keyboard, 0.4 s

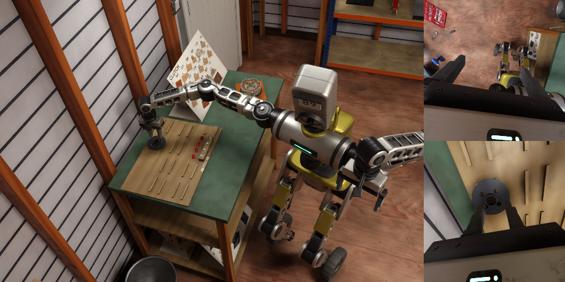R -419 1450 1344, 2 100 0, 94 -2 -33, 40. L 330 1061 681, 0 100 0, -75 0 66, 110. Base. Camera 1527, -7 75 66, 100 10 0

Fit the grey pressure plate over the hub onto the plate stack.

R> a6 f18 w2
